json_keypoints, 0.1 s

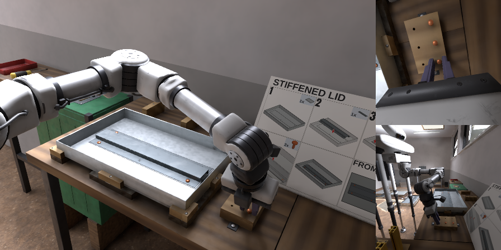R 680 -296 48, 36 8 -93, 22 -98 0, 19. Base. Camera 188 -538 540, 65 60 -47, 70 -72 5
{"arm": {"points": [636.9, -305.2, 160.0, 675.7, -276.9, 48.2, 684.2, -315.2, 48.4]}, "base": [0.0, 0.0, 0.000]}

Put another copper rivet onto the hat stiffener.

{"arm": {"points": [636.9, -305.1, 160.1, 677.7, -286.1, 48.4, 682.1, -305.9, 48.5]}, "base": [0.2, 0.0, 0.000]}
